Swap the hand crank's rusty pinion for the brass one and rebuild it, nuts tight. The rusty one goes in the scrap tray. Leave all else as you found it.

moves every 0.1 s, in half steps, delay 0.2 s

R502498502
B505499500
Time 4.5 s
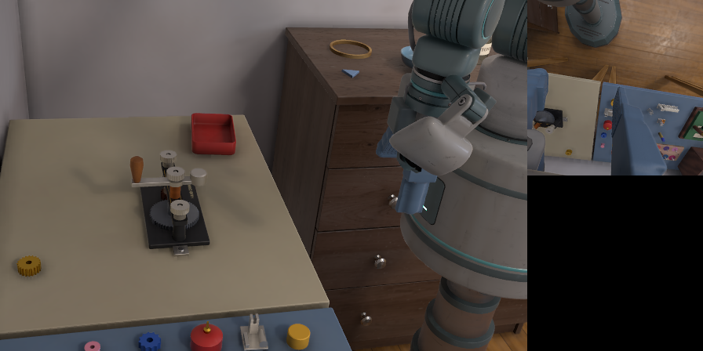C531 R557610424500600500512500401090e598480479

B518496500
B534493500
B546491500
B549491500
B544491500
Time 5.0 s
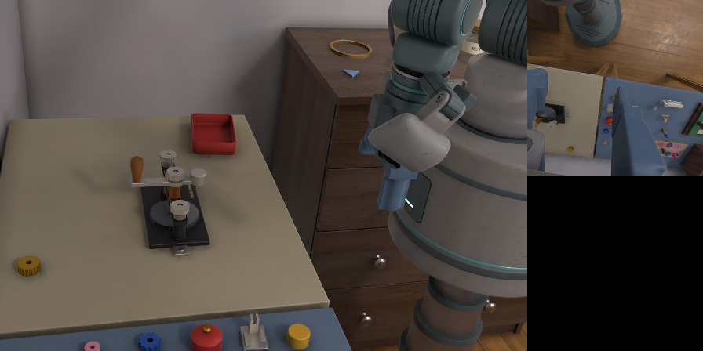C531 R549610425500600500512500401090e591480480

B531494500
B515497500
hold
hold
hold
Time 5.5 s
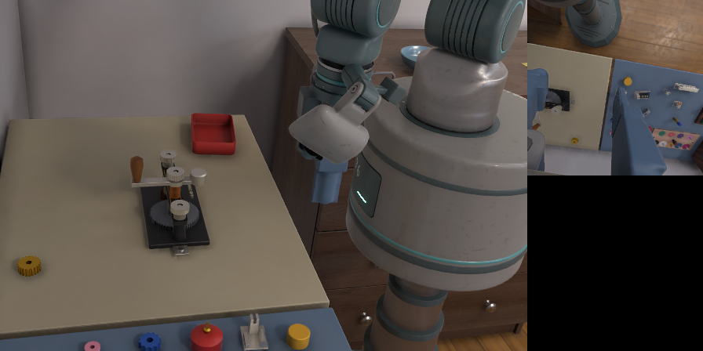C531 R531611426500600500512500401090e572480481

hold
hold
hold
hold
R492500514500506500495
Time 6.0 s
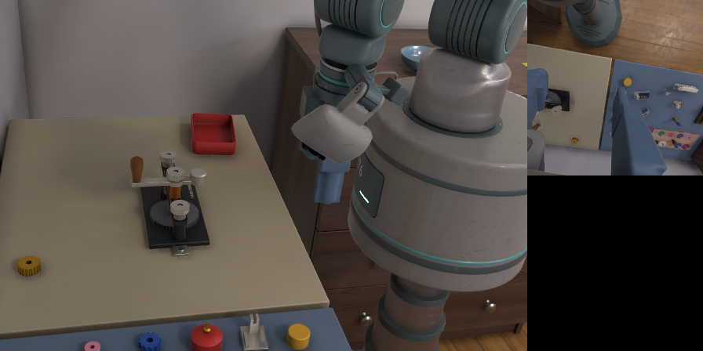C531 R531610426500600500512500401090e572480481

R478506528500516500480
R458514550500528500500
R442520566500538500473
R434522578500546500500
R430524580500548502484
